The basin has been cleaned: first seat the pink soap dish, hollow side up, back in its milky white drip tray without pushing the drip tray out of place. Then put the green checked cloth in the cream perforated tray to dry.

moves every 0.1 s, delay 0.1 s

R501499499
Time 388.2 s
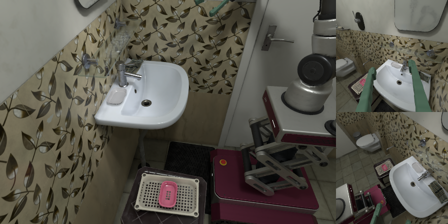C543 R537571493415536461453482586096e632506451

R499504494501500498500
R494511484503500494493
R488518471505500490500
R484524463506501487496
R483527460508501487500
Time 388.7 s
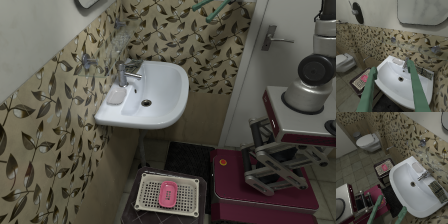C543 R532577484420547463451483585086e632505447

R483527460509501487496
R482527459510502488500
R482527458511502490496
R483526459511501491500
R483527459512501492496
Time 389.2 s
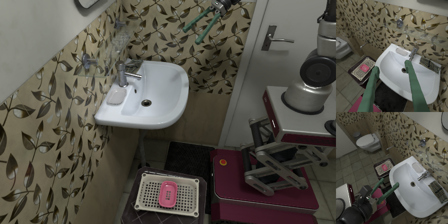C543 R522592462431568475449479583077e633502436

R482527460513501495500
R482528459513500497496
R484528461512500498500
R484529460512500499496
R485529461511499500500
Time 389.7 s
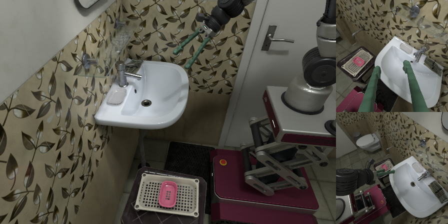C543 R511608441437577492447465577066e627503430

R487532460510498501496
R489533462508498501500
R490534462507498501496
R492535462506497502500
R494536462505496502495e450525486
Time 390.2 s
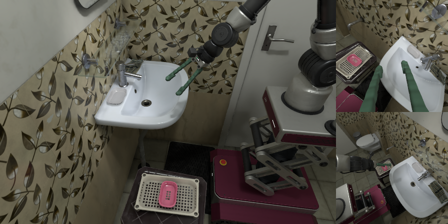C543 R503626419437577502444453568057e611508422

R496537464503496502500
R497538463502496502496
R499539465501496502500
R501540465500496501496
R503540466498496501500
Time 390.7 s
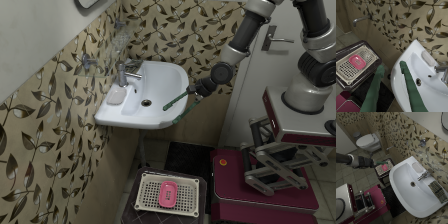C543 R501647400434576502441447561045e591519416

R504540467497495502496
R504542468496495502500
R505542468495495501496
R506542468494496501500
R507543468493496501496
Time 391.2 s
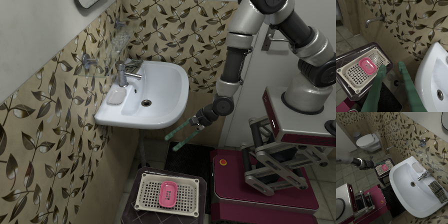C543 R502670382433574492437450559036e572537414

R506542468492495501500
R507542468490495501496e469557508
R507541468489496501500
R507542468488496500496
R506540469487495500500
